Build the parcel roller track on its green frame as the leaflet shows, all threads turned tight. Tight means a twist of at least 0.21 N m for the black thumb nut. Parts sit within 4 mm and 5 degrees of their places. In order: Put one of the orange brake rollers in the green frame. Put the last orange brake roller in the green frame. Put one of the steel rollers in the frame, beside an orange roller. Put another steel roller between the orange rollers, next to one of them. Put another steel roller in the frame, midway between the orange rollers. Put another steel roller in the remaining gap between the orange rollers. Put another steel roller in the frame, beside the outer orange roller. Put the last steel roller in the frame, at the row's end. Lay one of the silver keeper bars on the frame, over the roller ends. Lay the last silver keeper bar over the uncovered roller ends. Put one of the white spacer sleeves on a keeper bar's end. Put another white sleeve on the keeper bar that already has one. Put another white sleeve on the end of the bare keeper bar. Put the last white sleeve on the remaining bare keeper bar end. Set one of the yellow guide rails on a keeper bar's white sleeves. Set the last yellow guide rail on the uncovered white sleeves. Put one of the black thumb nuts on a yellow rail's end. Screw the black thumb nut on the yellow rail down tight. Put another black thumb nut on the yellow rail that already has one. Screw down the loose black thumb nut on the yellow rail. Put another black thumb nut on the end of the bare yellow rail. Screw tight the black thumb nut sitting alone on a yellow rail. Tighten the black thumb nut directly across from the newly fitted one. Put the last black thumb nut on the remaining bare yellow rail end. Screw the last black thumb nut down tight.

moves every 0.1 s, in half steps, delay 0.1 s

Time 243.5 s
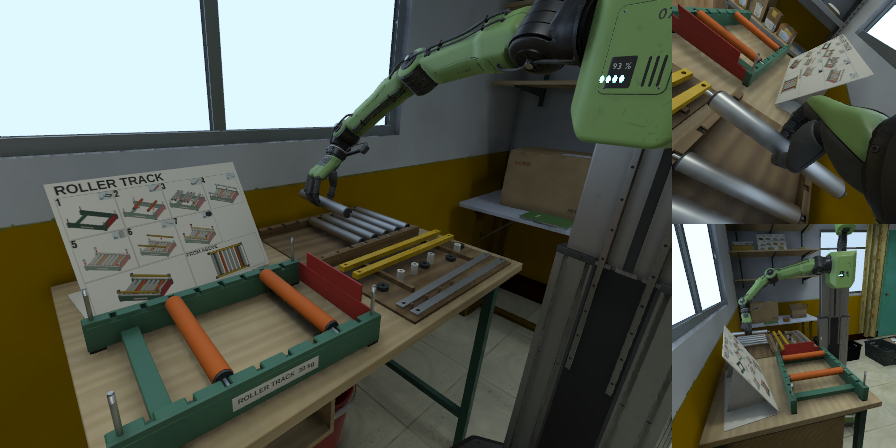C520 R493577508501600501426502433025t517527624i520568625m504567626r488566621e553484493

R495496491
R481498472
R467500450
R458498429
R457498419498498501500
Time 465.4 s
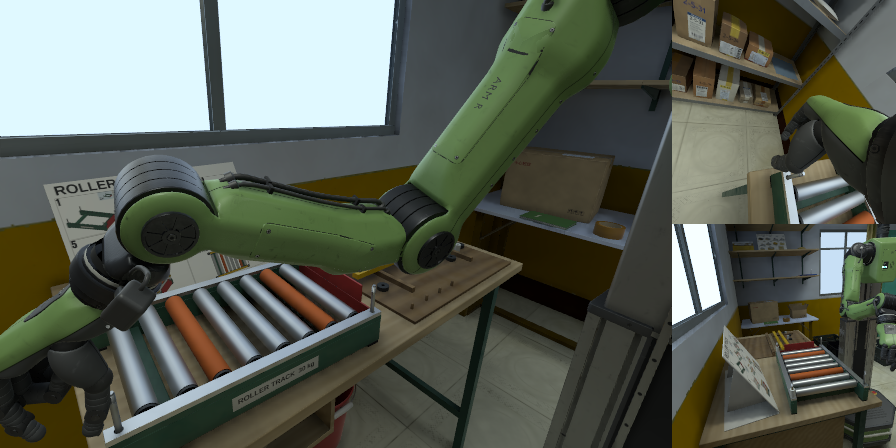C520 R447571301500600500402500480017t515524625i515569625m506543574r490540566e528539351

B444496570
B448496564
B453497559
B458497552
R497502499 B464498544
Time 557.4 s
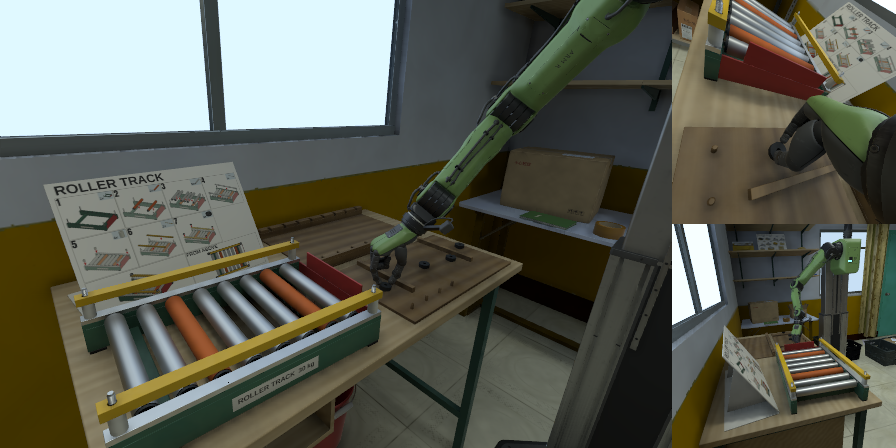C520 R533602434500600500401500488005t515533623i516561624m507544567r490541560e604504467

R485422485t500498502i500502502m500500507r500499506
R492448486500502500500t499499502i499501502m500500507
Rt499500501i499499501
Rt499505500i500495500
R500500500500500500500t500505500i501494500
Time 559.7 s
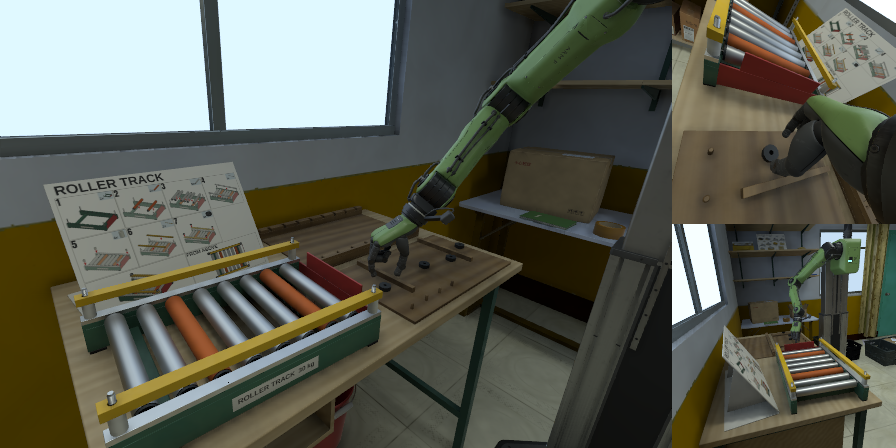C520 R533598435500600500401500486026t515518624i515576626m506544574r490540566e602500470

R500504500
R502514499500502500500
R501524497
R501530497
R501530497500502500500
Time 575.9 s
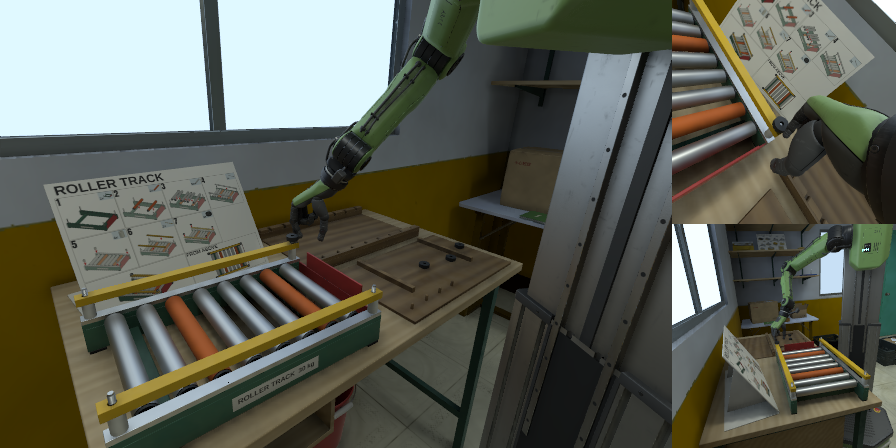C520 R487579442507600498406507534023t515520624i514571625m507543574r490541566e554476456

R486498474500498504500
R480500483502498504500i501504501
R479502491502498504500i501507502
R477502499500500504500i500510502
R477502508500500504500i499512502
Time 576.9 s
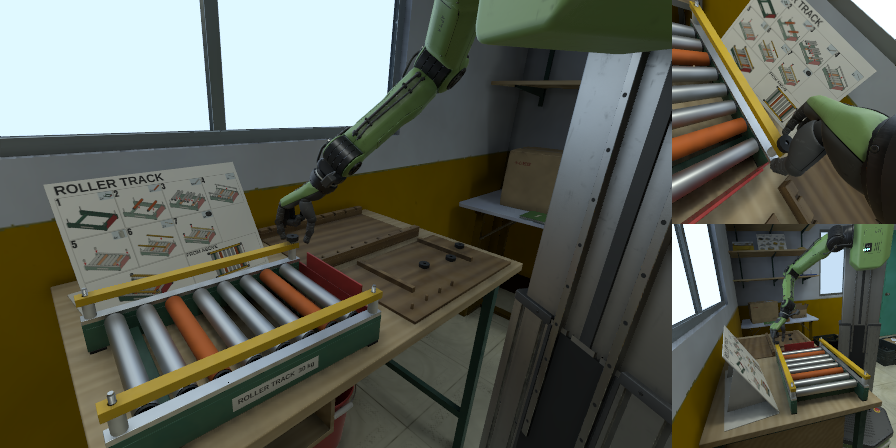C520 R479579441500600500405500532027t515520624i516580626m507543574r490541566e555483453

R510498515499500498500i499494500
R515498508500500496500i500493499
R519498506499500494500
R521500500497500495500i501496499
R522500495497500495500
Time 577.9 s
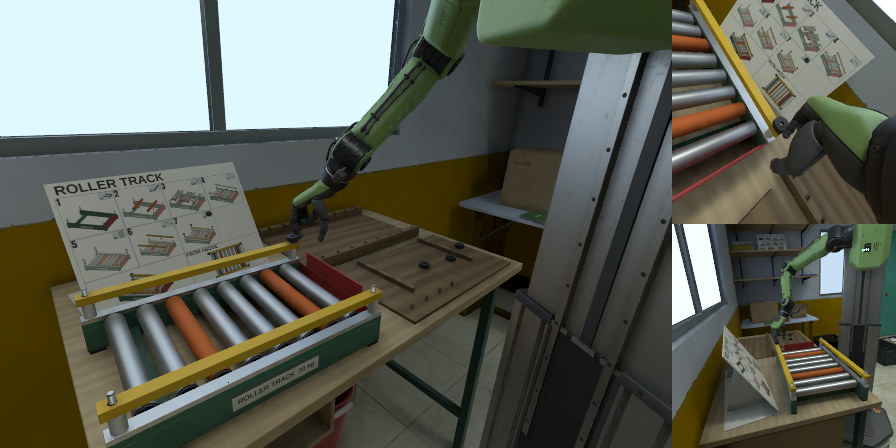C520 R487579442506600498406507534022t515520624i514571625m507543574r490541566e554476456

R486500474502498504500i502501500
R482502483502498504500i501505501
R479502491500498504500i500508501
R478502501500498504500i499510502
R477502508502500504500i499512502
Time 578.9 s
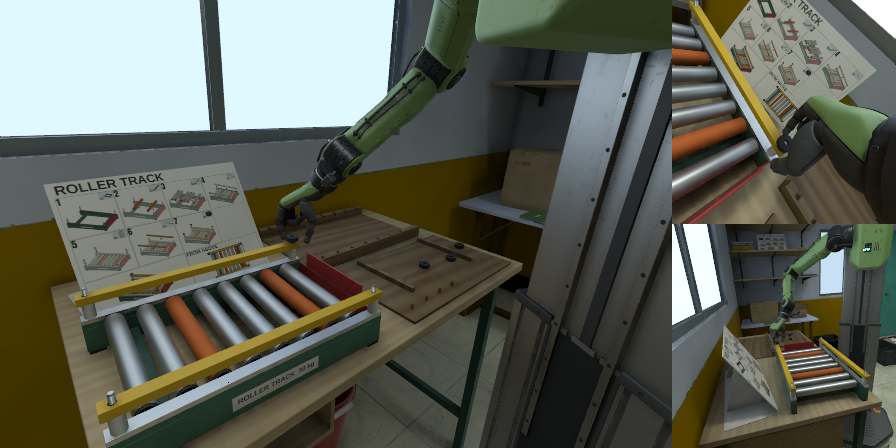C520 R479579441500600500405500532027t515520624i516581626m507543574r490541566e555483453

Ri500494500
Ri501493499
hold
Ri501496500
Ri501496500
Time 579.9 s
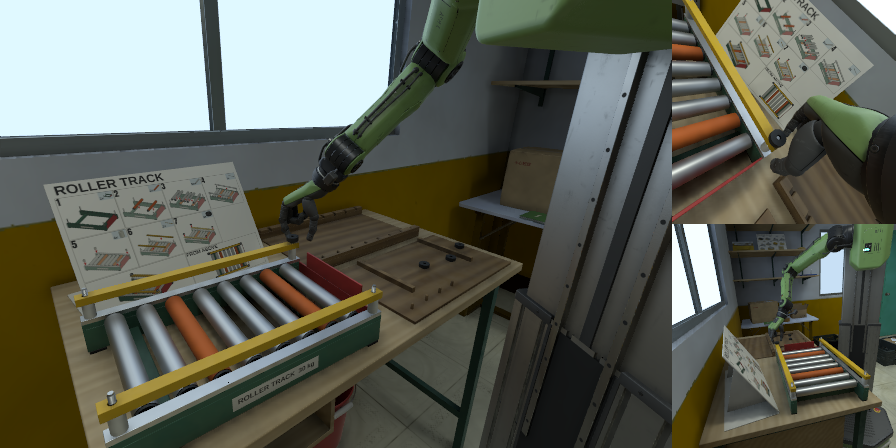C520 R481579444502600499405502532025t515520624i515576625m507543574r490541566e554479454

R525498496497500495500i501493500
R523498488497500495500
R518498483
R513498477i502493499
R506498472
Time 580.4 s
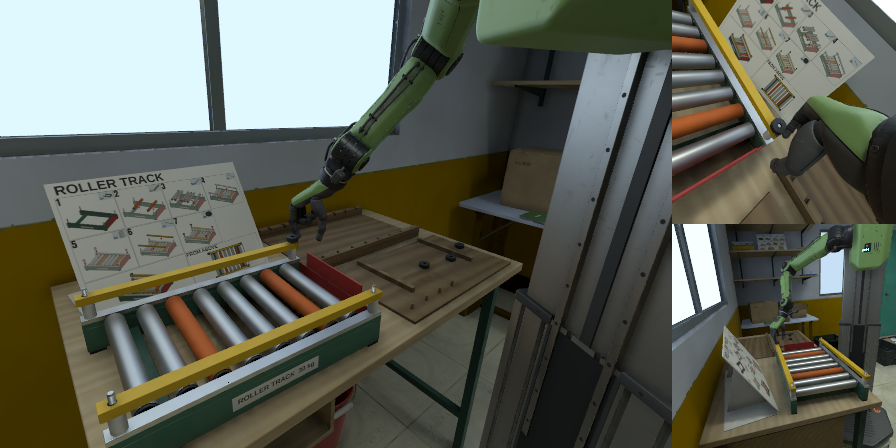C520 R486579443506600498406506533024t515520624i514573626m507543574r490541566e553476456

R497498470
R490498473501498502500i501502500
R485500481502498504500i500505501
R480502488502498504500i500507501
R478502498502500504500i499509501
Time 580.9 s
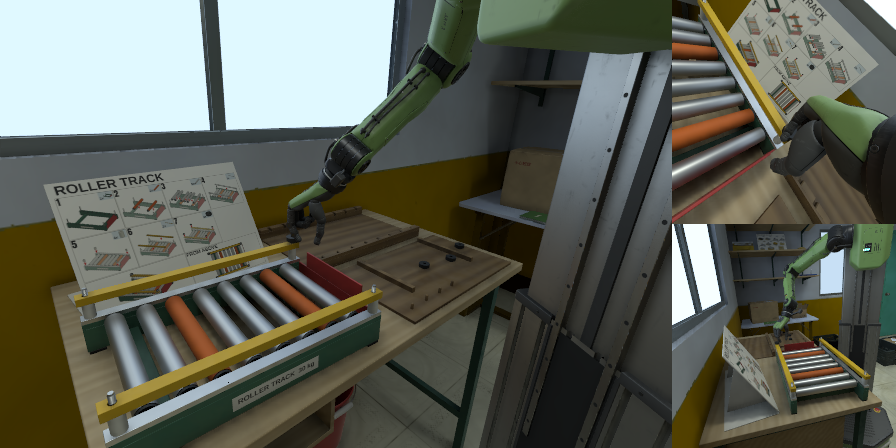C520 R485579437504600499406504533020t515520624i516565624m507543574r490541566e556480454

R478502505500500504500i499511502
R477502512502500504500i498513502
R480502522504500503500i497515502
R488504529i497514501
R495504534i497511500
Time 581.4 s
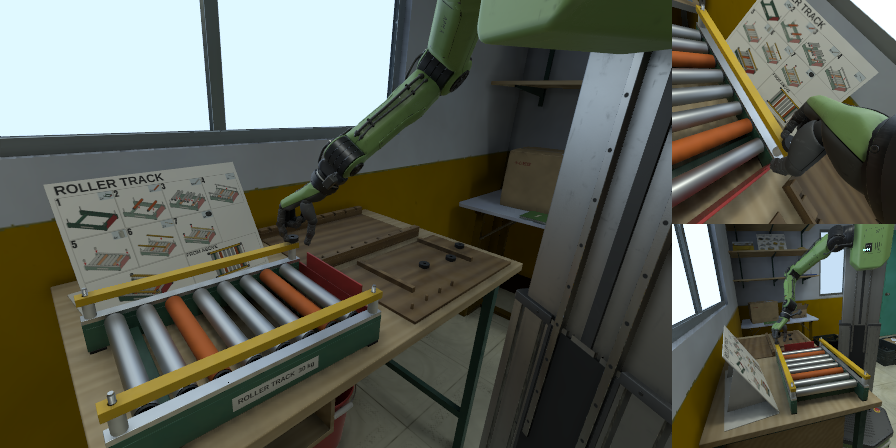C520 R479579438500600500405500532025t515520624i516576626m507543574r490541566e556484452

R503502528i498503500
R508498519499502498500i500496500
R513498511498500496500i501493500
R517498507498500496500i501493500
R520498503497500495500
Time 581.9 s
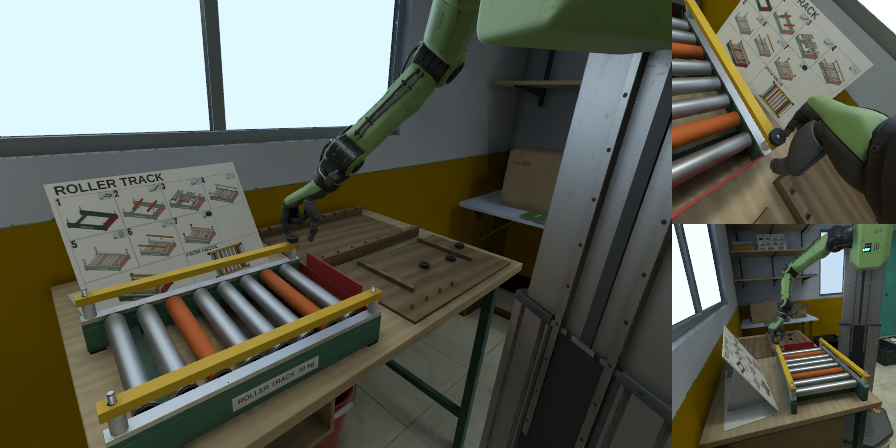C520 R481580444502600499405502532026t515520624i514578626m507543574r490541566e554480454

R524500499499500494500
R522500491500500496500i501494499
R518498483498500496500i501493499
R513498477i502493499
R506498472i502493499
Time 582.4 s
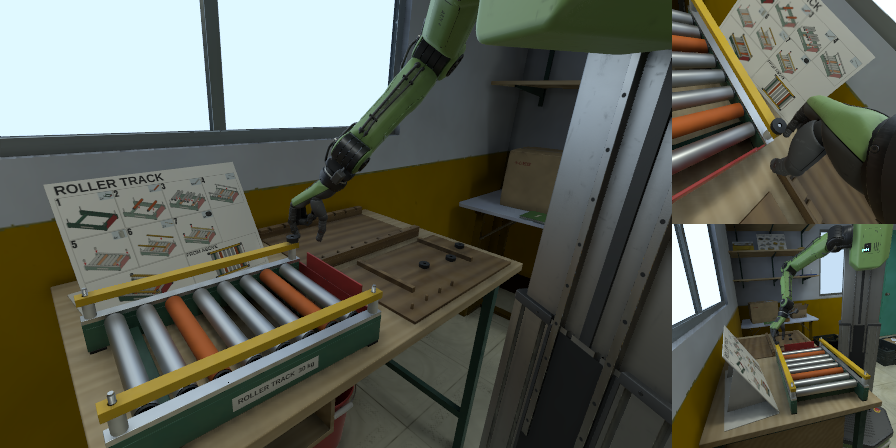C520 R487580443506600498406506533025t515519624i514576625m507543574r490541566e554476456

R497498468
R489498472501498502500
R484500479502498504500i501504501
R479502486500498504500i501506502
R478502496500500504500i500508502
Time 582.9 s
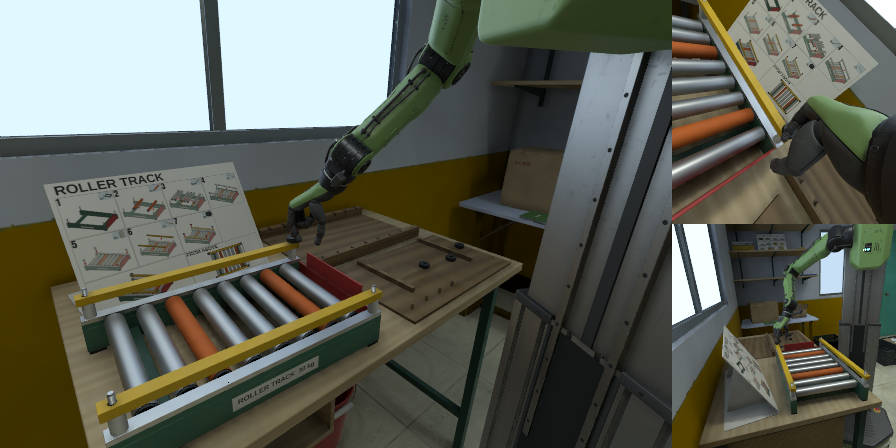C520 R485579437504600499406504533020t515520624i516565624m507543574r490541566e557481453

R478502505502500504500i500510502
R477502512502500504500i499513502
R479502520502500504500i498515502
R485502528i498515502
R495504532i498512501
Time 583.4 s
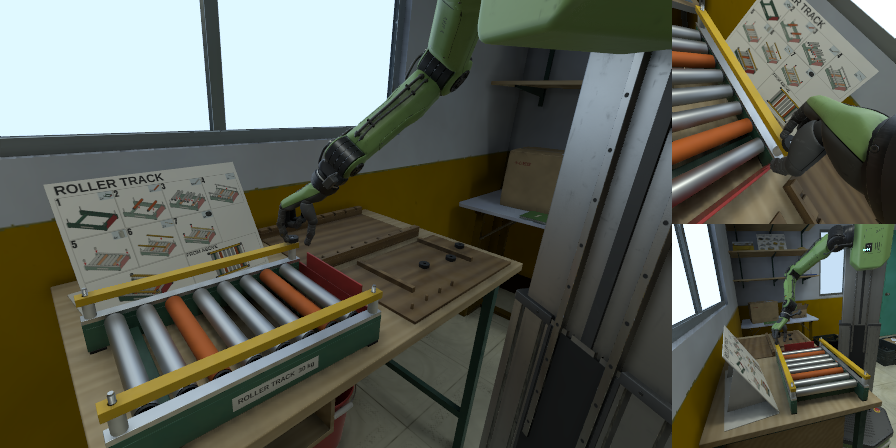C520 R479579438500600499405500532024t515520624i517575626m507543574r490541566e556484452

R502502526i498505500
R508498519501500497500i499496499
R514498513500500496500i499493499
R518500508i500493499
R520500503497500495500
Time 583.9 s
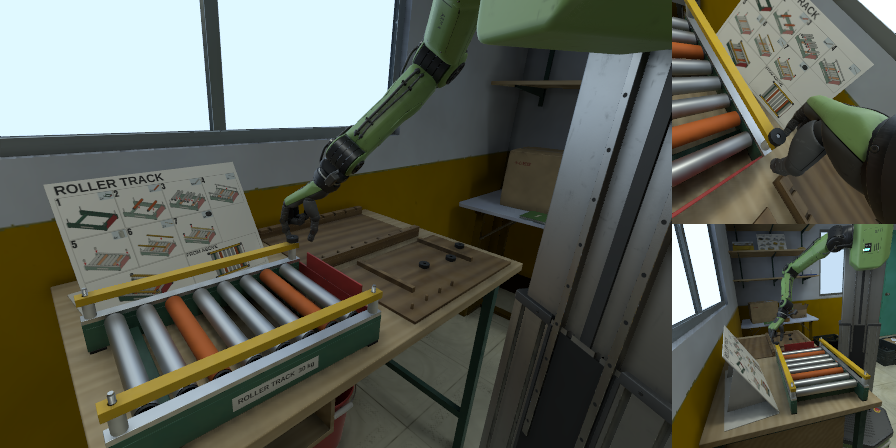C520 R482580444502600499405502532026t515520624i515578626m507543574r490541566e554480454

R523498497497500495500i501495500
R518498500i501494500
R512498510501500497500i501493500
R494498514501500502500i501494499
R472500511502500508500i500498500
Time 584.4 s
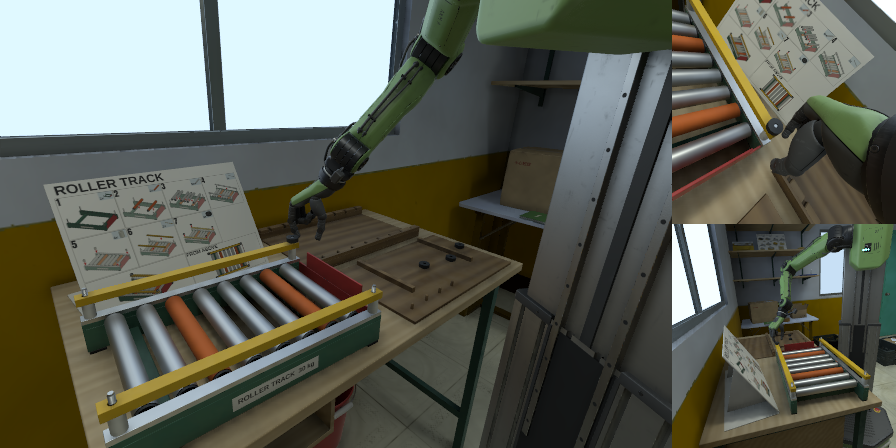C520 R485580446505600498406506533023t515519624i515572626m507543574r490541566e553476456

R460502497503500510500i500502500
R463502477505500509500
R474502473504500507500
R487500484
hold
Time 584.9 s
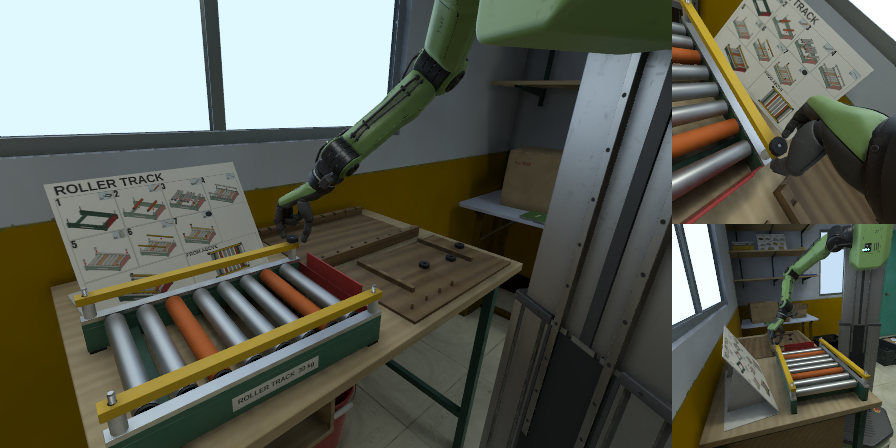C520 R477580443498600501405498532024t515520624i515574625m507543574r490541566e555484452

hold
hold
hold
R500500491
R501500481
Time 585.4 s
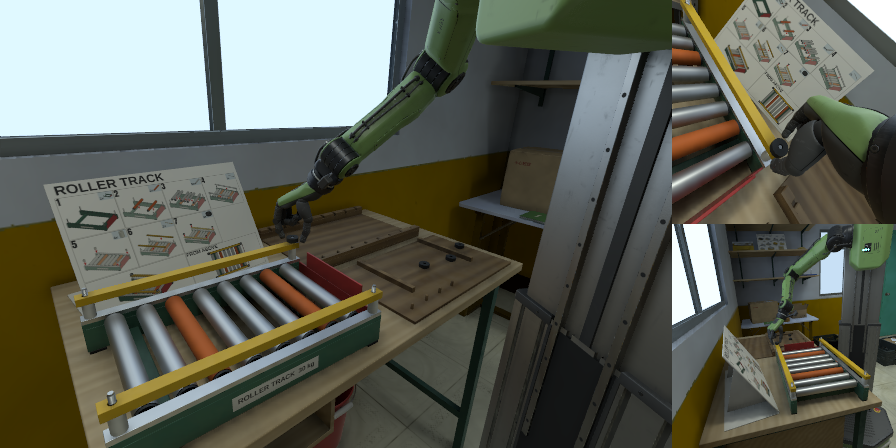C520 R477580443498600501405498533024t515520624i515574625m507543574r490541566e555484452

R507500471499500498500
R515500469498500496500
R520500483
R518498500498500496500
R506498511
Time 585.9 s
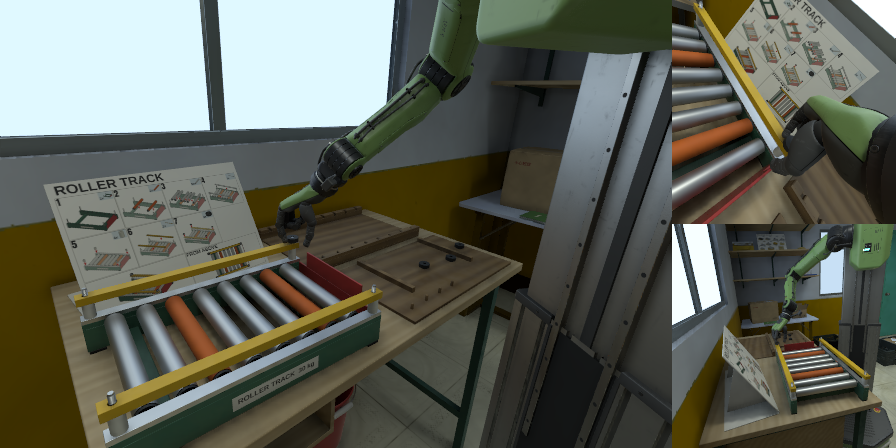C520 R480580437500600500405500533024t515520624i516575625m507543574r490541566e557486450

R497502515500500500500i499498500
R495502521503500501500i498497500
R496504522
R502504521
R507502517i499497499
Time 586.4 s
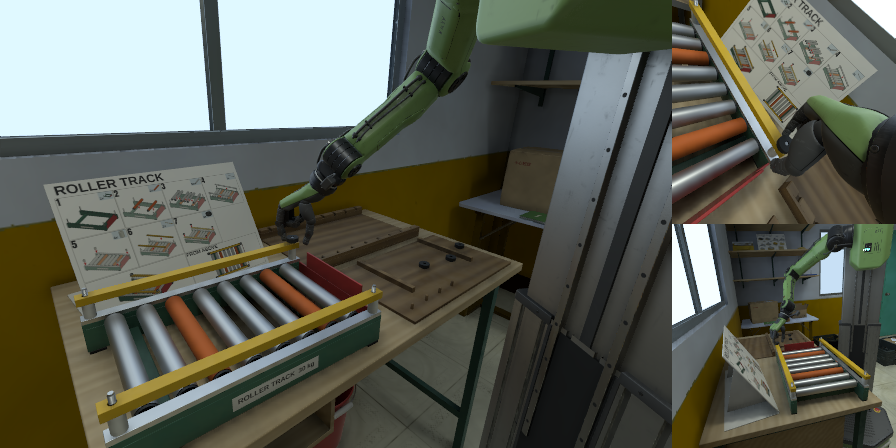C520 R479580440500600500405500532025t515520624i515576626m507543574r490541566e556484452

R509500513499502498500
R510500510499502498500i500495499
R512500510
R513500507501500497500i500494499
R512500505i500493499
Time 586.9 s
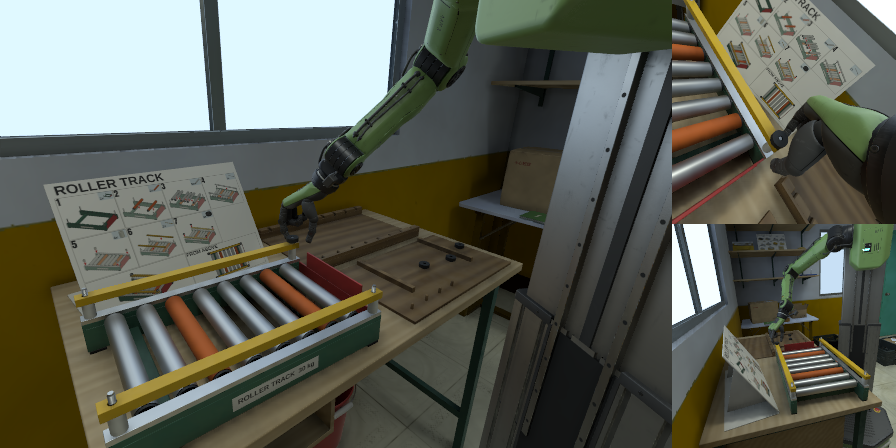C520 R480580443501600499405501532025t515520624i514577625m507543574r490541566e555482453

R511500503499500498500i501492499
R510500502i501491499
Ri501490499
Ri501489499
Ri501488499
hold
Ri502487498
Ri502486498
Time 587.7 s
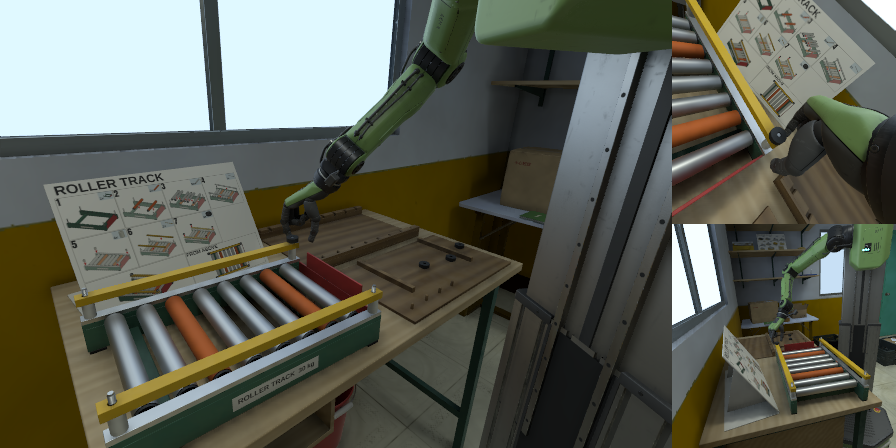C520 R481580444502600499405502532026t515520624i514577626m507543574r490541566e554480454

R512500493499500498500
R519500490i502485498
R517500489499500498500
Ri503482498
Ri503480497
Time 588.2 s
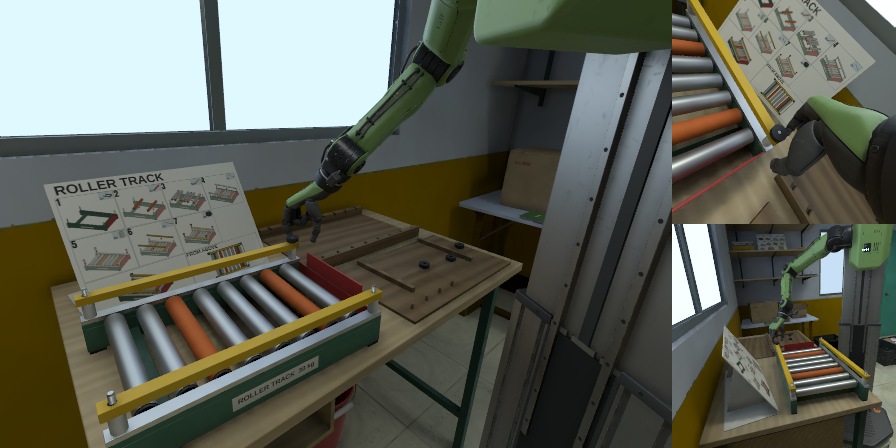C520 R483580444503600499406503533027t515520624i514580626m507543574r490541566e554479454

Ri504479497
Ri504477496
Ri504476496
Ri504475496
hold
Ri505477495
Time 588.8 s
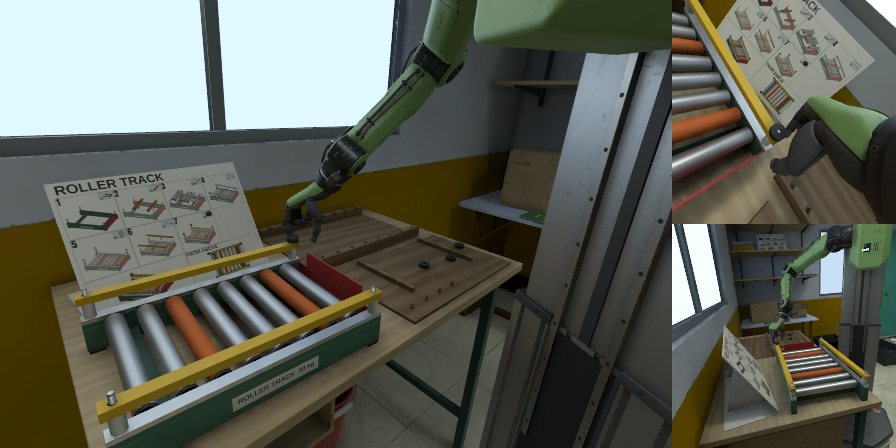C520 R483580444503600499406503533025t515520624i514575625m507543574r490541566e555479454

hold
hold
R498496496
R489494508500498504500
R480496504501498506500i503483496
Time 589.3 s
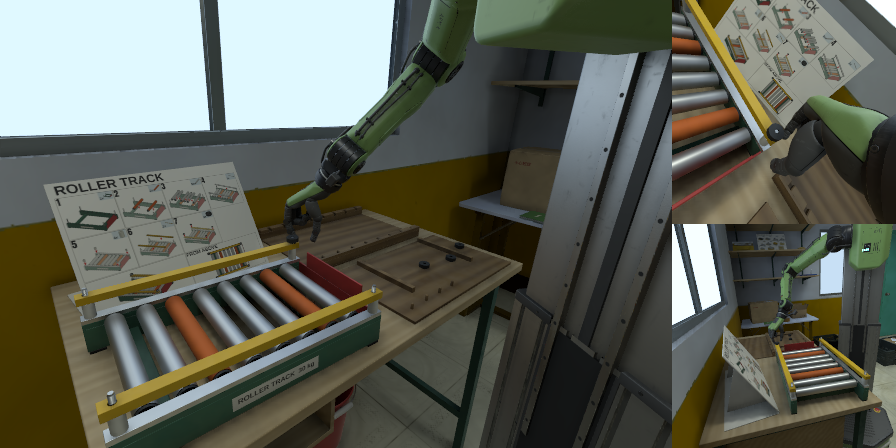C520 R482580445503600499406503533021t515520624i516568625m507543574r490541566e554479454

R474498493502498508500i502490497
R475498475i501497499
R479496457500498504500i500502500
R488494456i499506501
R499496464496496502500i500504501
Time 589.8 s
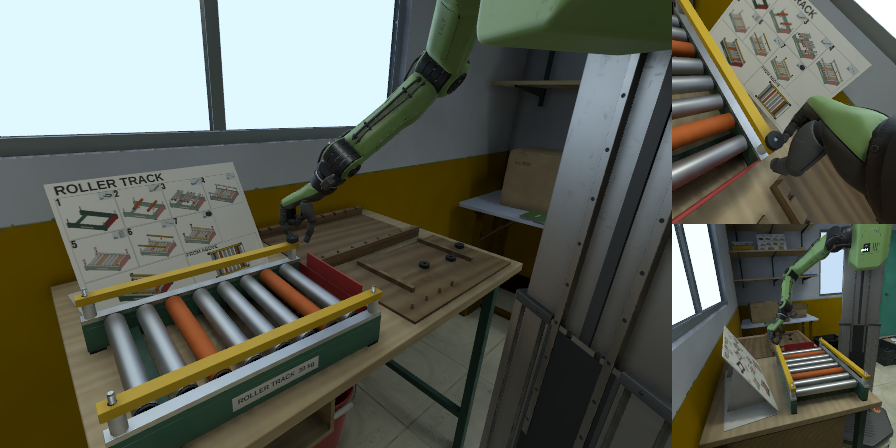C520 R478581444499600501406499534020t515520624i516566624m507543574r490541566e555484452

R509498486499498498500i501499500
R513498502i501498500
R515500510497500499500
R514502513499500498500
R515502510501500497500
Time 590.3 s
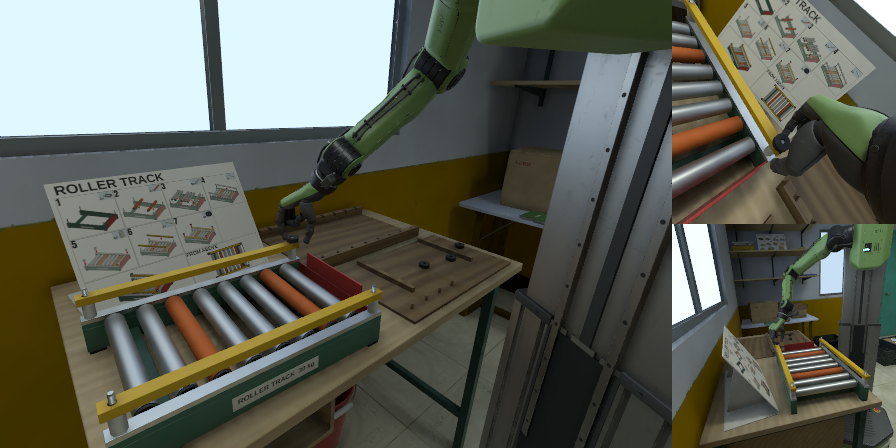C520 R479580442500600500405500532025t515520624i516575626m507543574r490541566e555483452

R514500506499500498500
R514500504499500498500i499493499
R514500504i499491499
R514500504499500498500
R510500502i500489499
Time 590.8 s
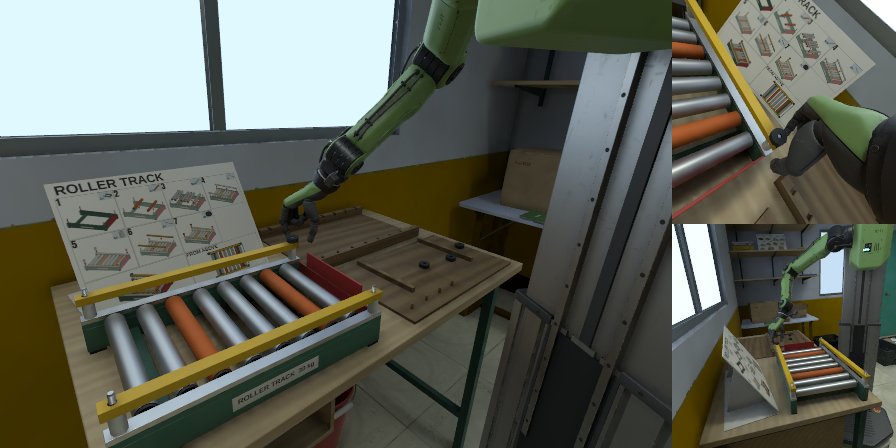C520 R481580444502600499405502532026t515520624i515578626m507543574r490541566e554480454

hold
Ri501487498
hold
Ri502486498
Ri502486498
R511500494i502486498
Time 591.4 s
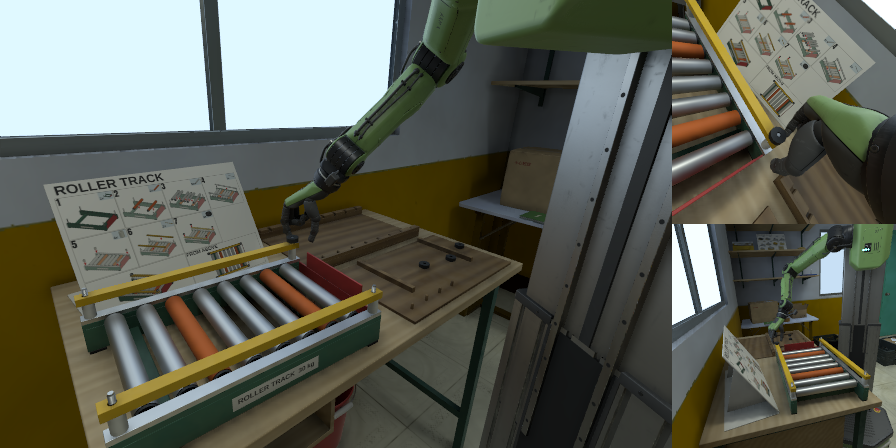C520 R481580444502600499405502532026t515520624i514577626m507543574r490541566e554480454

R518500491501500497500i502485498
R517500489
R513498491499500498500i503482497
Ri504480497
Ri504479496
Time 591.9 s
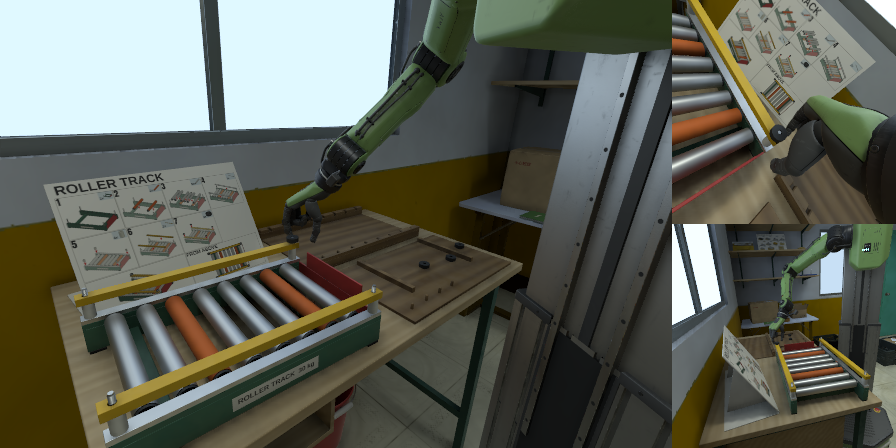C520 R483580444503600499406503533027t515520624i513580626m507543574r490541566e554479454

Ri504478496
Ri504477496
Ri504476495
Ri504477495
Ri504478495
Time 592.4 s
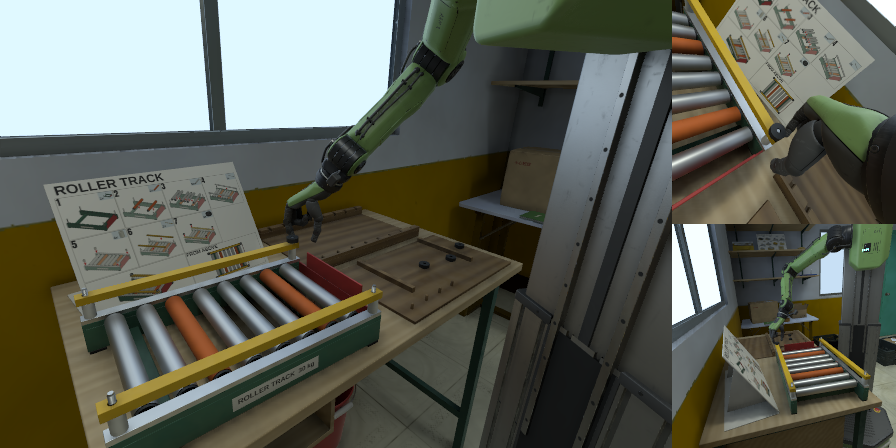C520 R483580444504600499406504533025t515520624i514576625m507543574r490541566e554479454

R504498486
hold
R502498490
R495496503499498503500
R485496510500498504500i503481496
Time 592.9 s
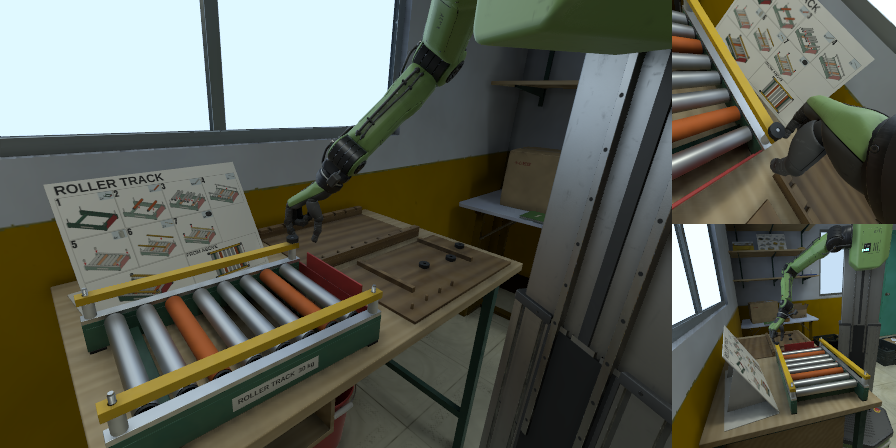C520 R483580445504600499406504533023t515520624i515573625m507543574r490541566e554479454

R477496503501498506500
R473498487501498506500i501495499
R474498468501498506500i500502501
R478496455i500508502
R489496458i500510502
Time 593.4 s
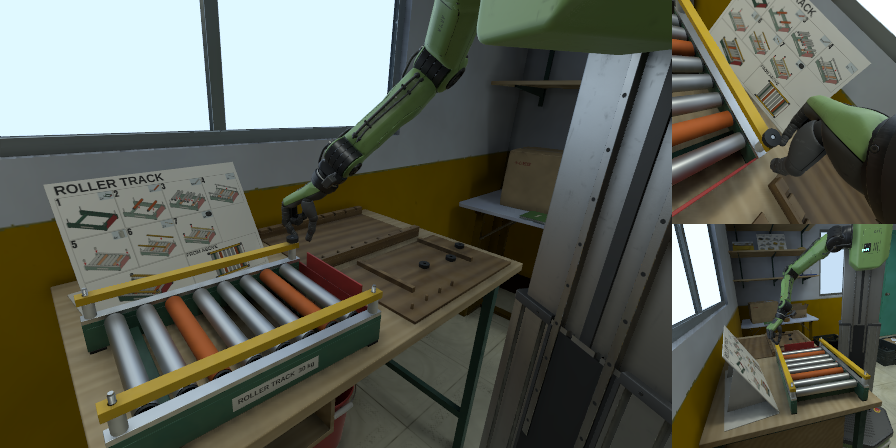C520 R479581446500600502406500534015t515520624i517557622m507543574r490541566e555483453

R499496469496496500500i501506501
R508498489i501501500
R512500505499500498500i501499500
R514500513499500498500
R513500511499500498500i500497500
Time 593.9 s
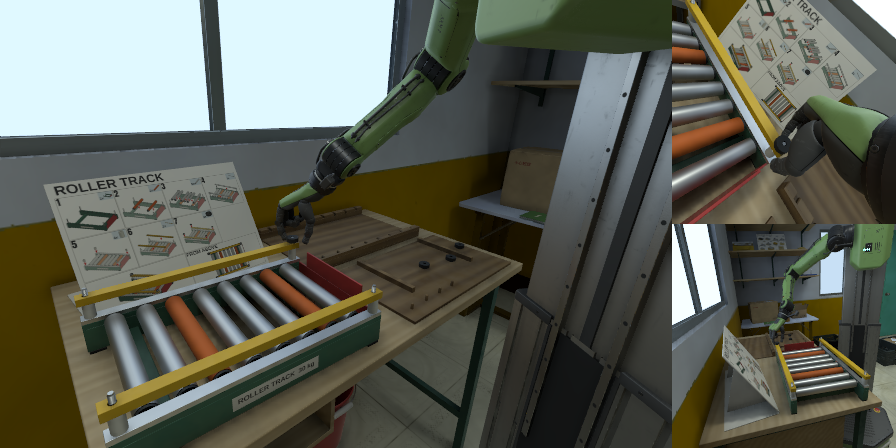C520 R479580441500600500405500532024t515520624i516574625m507543574r490541566e555484452

R514500509499500498500
R512500505499500498500
R514500504501500497500i499493499
R514500504
Ri499490499
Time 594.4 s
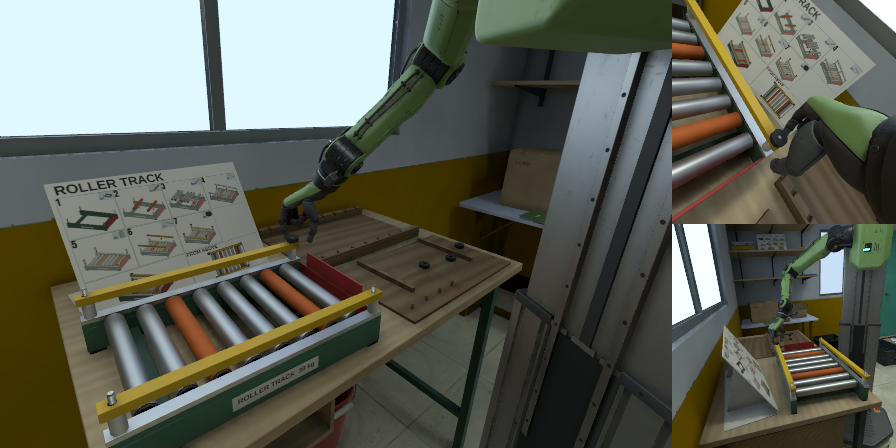C520 R481580443502600499405502532026t515520624i516578626m507543574r490541566e554480454

Ri500489499
Ri501488499
R504500498
Ri501490498
hold
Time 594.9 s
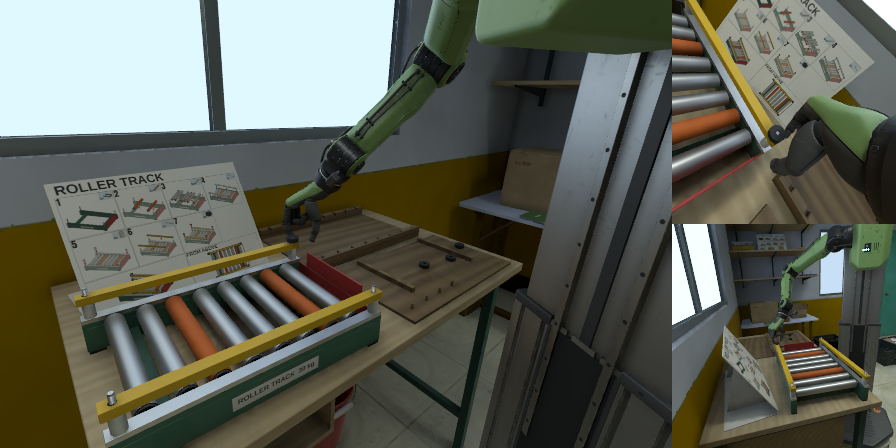C520 R482580444502600500405502533024t515520624i514574626m507543574r490541566e554480454

R501498497i502492498
R498496505i502493499
R494496510
R482498505500500504500i501496500
R475500491501500506500i500501500
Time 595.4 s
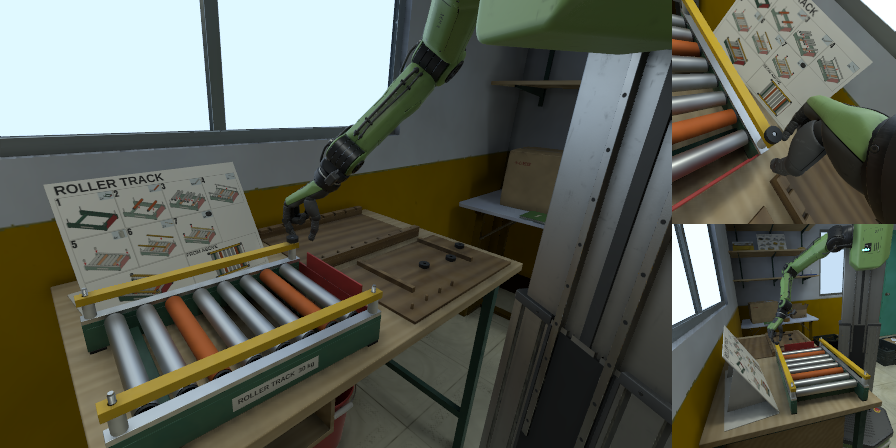C520 R481580446502600500405502532020t515520624i516567624m507543574r490541566e554479455

R476500472501500506500i499506501
R486500460i499507501
R503500458500500500500
R514500467501500497500
R518500488500500496500
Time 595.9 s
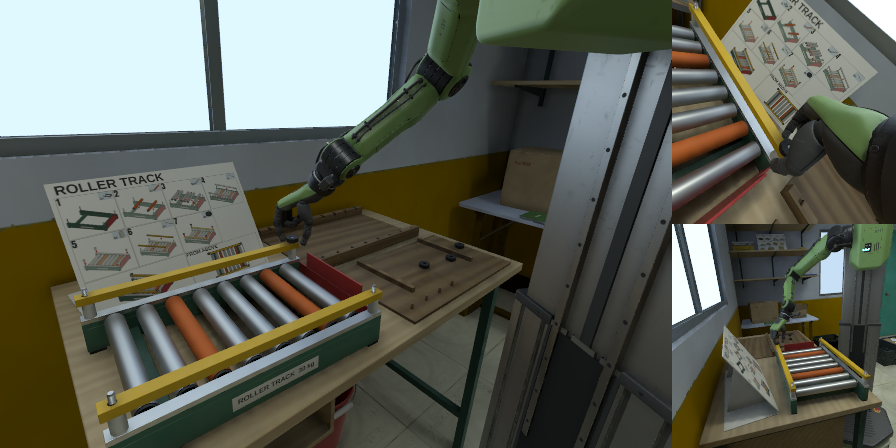C520 R478580438499600500405499533024t515520624i515574625m507543574r490541566e556486451

R515498503
R504500512
R496502518
R495502521501500502500i499498499
R499504523
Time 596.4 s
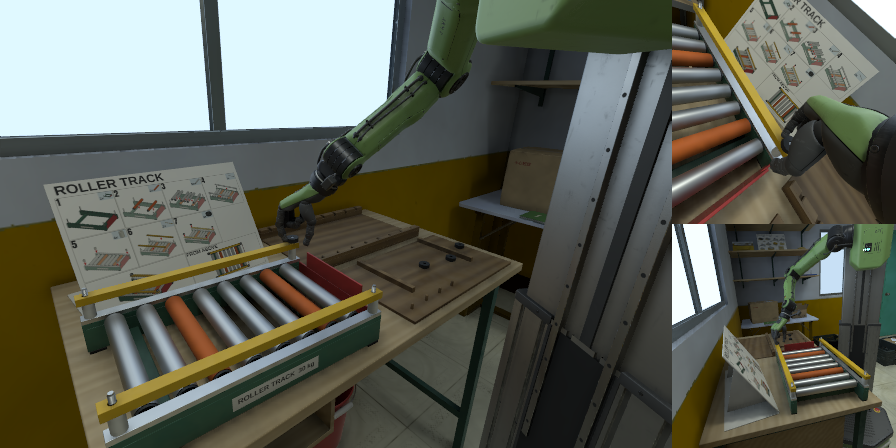C520 R479580438500600500405500532023t515520624i517572625m507543574r490541566e556485451

R502504526502502499500i498501500
R508504528i497502500
R510502524501502497500
R511500512499502498500i498497500
R510500506
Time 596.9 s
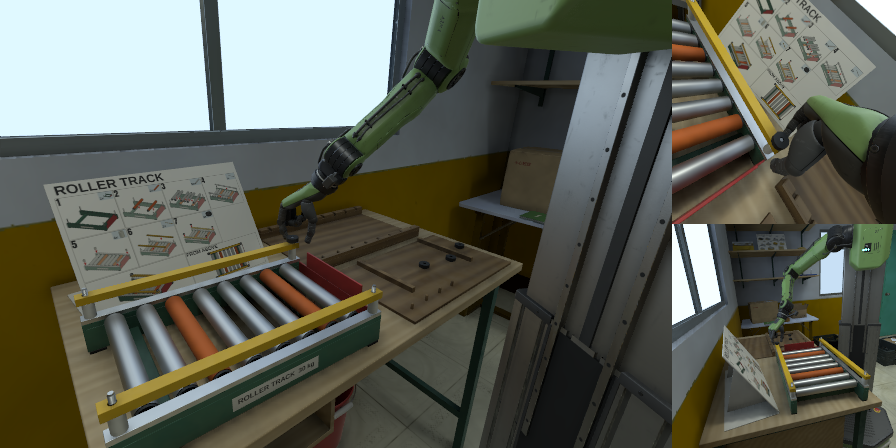C520 R480580443501600500405501532025t515520624i514577625m507543574r490541566e555482453

R510498502499500498500i500496500
R510498502499500498500i501495499
R508500502
Ri501493499
R504498498500500500500
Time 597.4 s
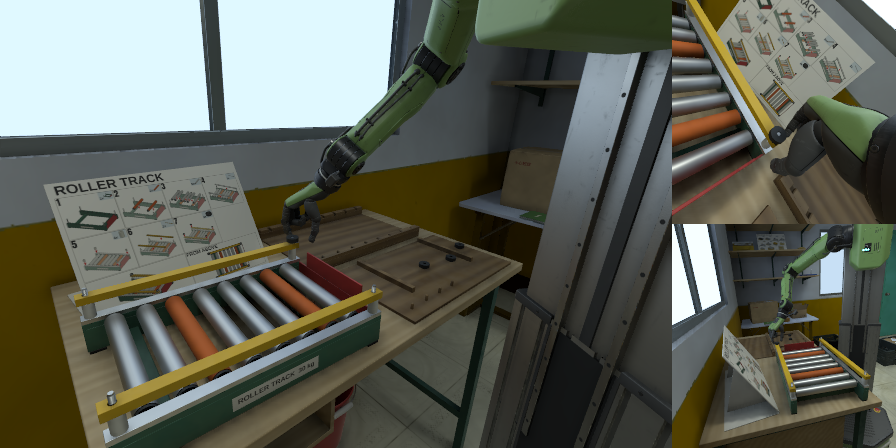C520 R482580444502600499405502532025t515520624i514576625m507543574r490541566e555480454

Ri501493500
Ri502493500
Ri502492499
Ri502491499
R500500500
R498498508i502491499
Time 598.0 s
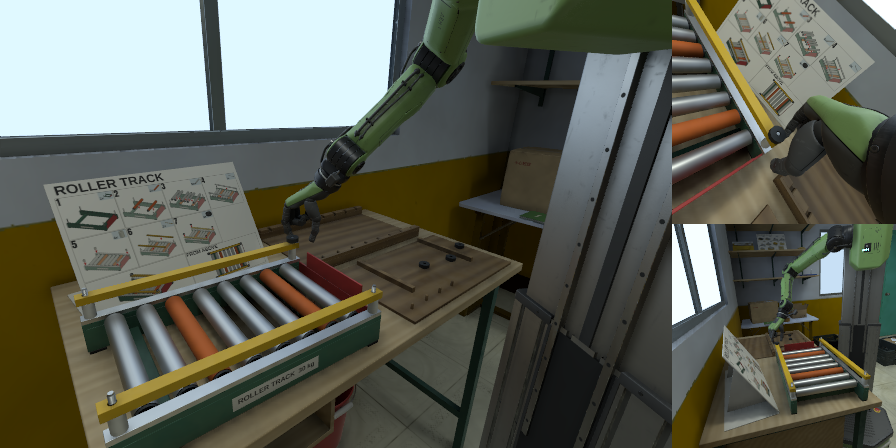C520 R482580444502600499405502533025t515520624i514576626m507543574r490541566e554480454

R492496511501500502500
R484498504502500504500
R476500490503500505500
R477500474503500505500i499504500
R487500462i499506501
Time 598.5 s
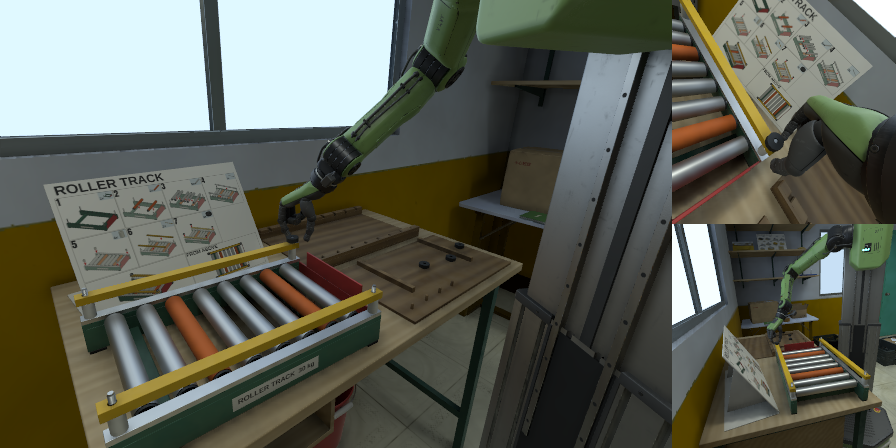C520 R478580444499600501405499533021t515520624i516568625m507543574r490541566e554482453

R503500458500500500500i499505501
R514498467499500498500
R518498488498500496500
R515500503
R504502512
